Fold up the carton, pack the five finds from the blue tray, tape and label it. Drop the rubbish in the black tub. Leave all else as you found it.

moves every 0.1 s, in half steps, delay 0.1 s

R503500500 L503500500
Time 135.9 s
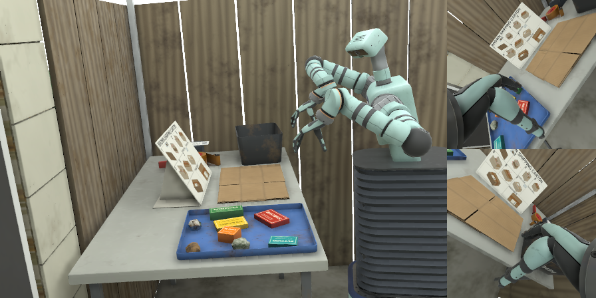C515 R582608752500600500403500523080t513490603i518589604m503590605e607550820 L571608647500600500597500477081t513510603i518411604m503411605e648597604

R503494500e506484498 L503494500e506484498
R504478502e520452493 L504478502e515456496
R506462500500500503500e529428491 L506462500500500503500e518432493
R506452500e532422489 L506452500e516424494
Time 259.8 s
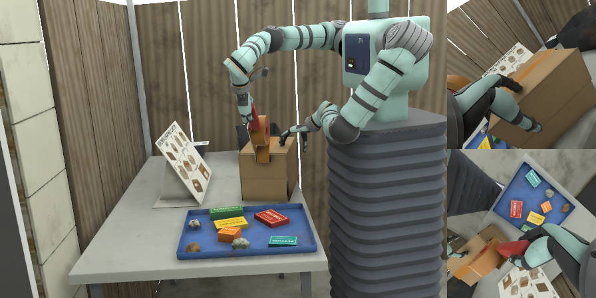C515 R519567629517546587486589456019t514525604i519556606m504556605e543511665 L561615686479595523590528466075t513504605i517418605m504414605e589579594

R498506510522500495500
R501508510519498495500
R502506514517498496500 Lm498519501
R503504516
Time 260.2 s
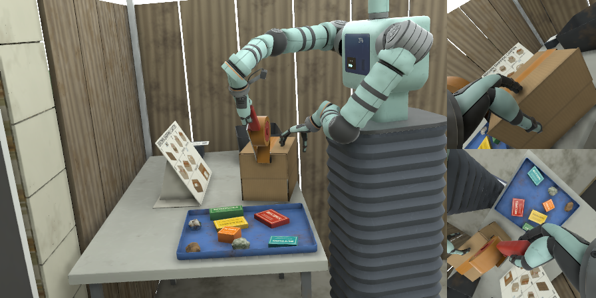C515 R518568628517541589488591460019t514525604i519557606m505558605e545513661 L561614686479595523590528466074t513504605i517418605m504416605e589579594

hold
Lm498519501
hold
R505496519506500498500
R509484524488500502500t498520494m500487496
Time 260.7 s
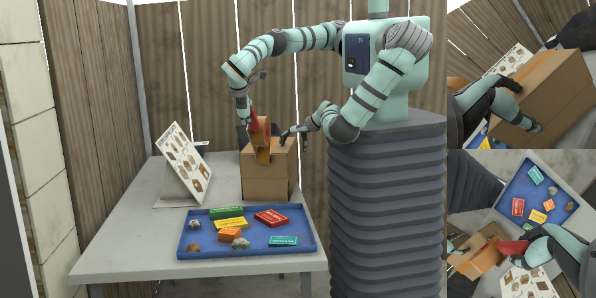C515 R518568628517542589488591460019t514525604i519557606m505558605e546514660 L561614686479595523590528466074t513504605i517418605m504417605e588579594

R511476525474500506500 Lm498519501
R509472524468502509500
R511464525464502507500t501522492m500491497
R511456535458500509500
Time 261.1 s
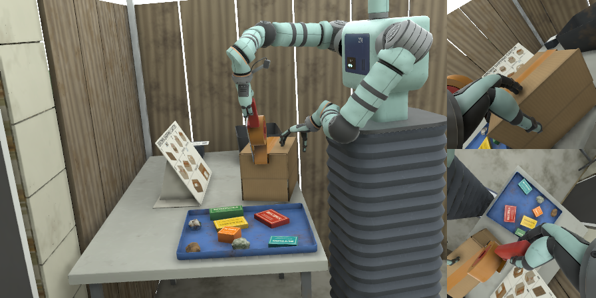C515 R519563632513564576482577439018t511524605i519554606m505555605e538506679 L561614687479595522590528466074t513504605i517418605m503418605e588579594

R513452544454500510500
R511450548454500510500 Lm499518501
R511450548455502509500 L502516499m499517502
R512450545462502508500e520510611 L500508497
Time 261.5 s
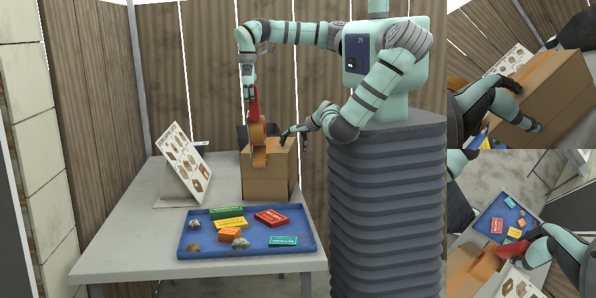C515 R522554640506588548476548415018t512524604i519553606m505555605e536503708 L561614687479595522590528466073t513504605i517418605m503418605e588579594

R512450545467500507500t504523492e527510600 L500502497
R512452542467500507500 L500498497
R514444548467500507500 L502480496m499510500
R518430558467500507500 L502450496m499505499e481486503
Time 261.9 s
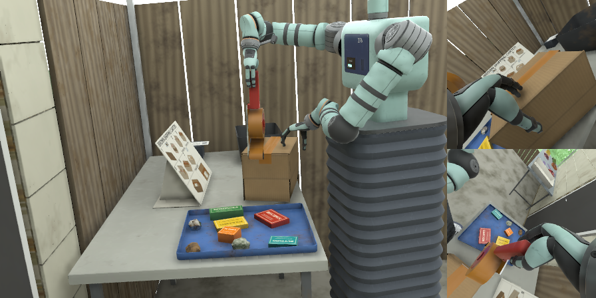C515 R524544650499598521474520406017t512524605i519553606m505555605e542505731 L561612686481596522591526466068t513504605i517418605m503430607e588579594

R517440548475500505500 L504446499m500491499e473478505
R509472524488500502500 L503472500m501486499
R503492503 Lm501487499
L500500497m501492499
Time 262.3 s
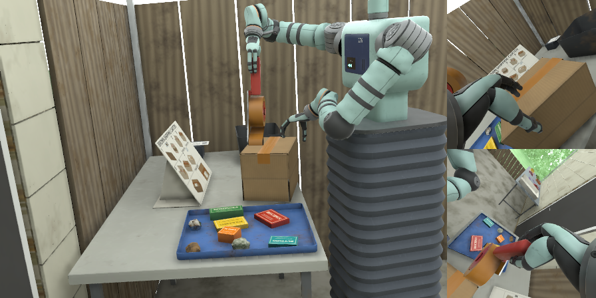C515 R526534658496600506473505404017t512524605i519553606m505555605e551504746 L561604687482596521591524466071t513504605i517418605m503423606e585576594

hold
Rt505524491
L503500495
R500498500499498498500 L498494473497504497500e478486474
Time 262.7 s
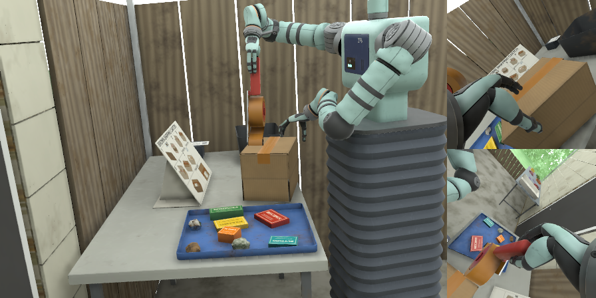C515 R526534657496600506473505404017t512524605i519553606m505555605e551504746 L561604686483596522591524466074t513504605i517418605m503418605e585576594

R494498500499496498500 L490486448494508492500e469478450
R488496502497494497500 L484482425491512489500e471478431
R487494506495492497500 L480478410490516488500e471472412
R485494510495492497500 L477474401488516486500e472460404
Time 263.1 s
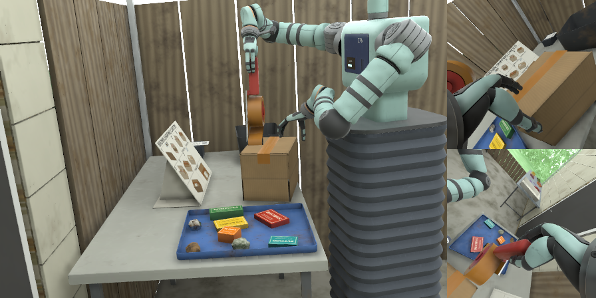C515 R524534658498600504477504403017t513524605i519553606m505554605e551505746 L558601673490598518589517459074t513504605i517418605m503418605e580573584

R485490513496492498500 L475472398488516486500e473448400
R486488514496490498500 L473472400490518488500e479440397
R486488514497490497500 L472472398491518489500
R486486517497492497500 L474470397494518490500
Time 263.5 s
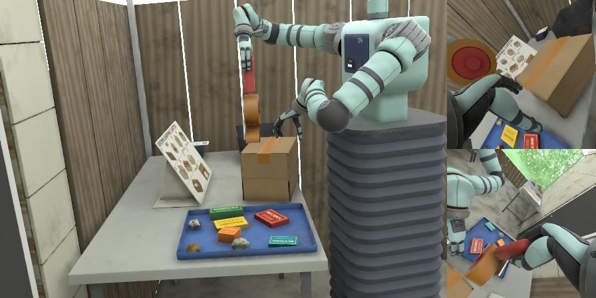C515 R520532661500600501484501401017t513524605i519553606m505554605e551507747 L553595651501599511584505446074t513504605i517418605m503418605e574562562

R484482518496492498500t505523491 L474470397495518491500
R485480520496492498500 L475468398498518494500
R485478520497492500500 L476468400500516497500
R485478520499492498500 L479466397503516500500
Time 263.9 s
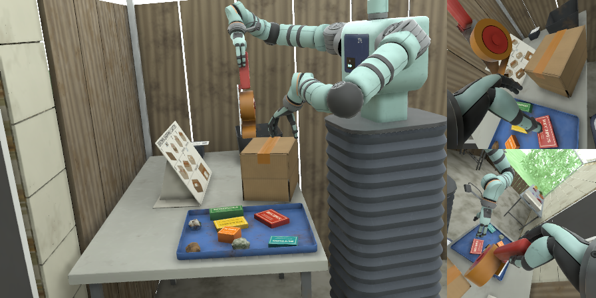C515 R516529666502600498491498400017t514523604i519553606m505554605e552507748 L547588629507599508576500436074t513504605i517418605m503418605e577548540

R487476519499494498500 L482464398504516502500
R489474517498494501500 L485462398505514506500
R489472515498494501500 L490460401508512509500
R492474512500496500500 L496464412508508509500
